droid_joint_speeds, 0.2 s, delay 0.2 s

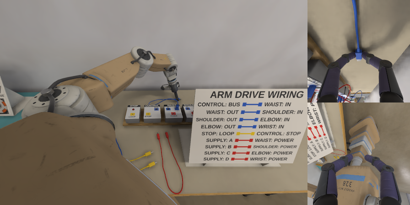R joints 145 48 -124 102 -84 57 -98, 315 -299 1094, -20 36 -91, -57 -80 -19, 28, tips 0 -23 146, 0 22 146. L joints 94 31 -125 41 -46 33 -14, 578 392 836, 26 -22 -94, 63 77 0, 11, tips 0 14 146, 0 -13 147. Torso joints 467. Base. Head 50 44. Camera 77 63 1340, 46 56 -69, 77 -64 0

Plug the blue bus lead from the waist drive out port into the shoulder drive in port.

[0.00, 0.00, 0.00, 0.00, 0.00, 0.00, 0.00, 0.78, 0.000, 0.000, 0.000, 0.000, 0.000, 0.000, 0.00, 0.00, 0.00, 0.01, 0.00, 0.00, 0.00, 0.76, 0.000, 0.031, -0.001, 0.000, -0.037, -0.001, 0.000, 0.000, 0.000, 0.00, 0.00, 0.00]
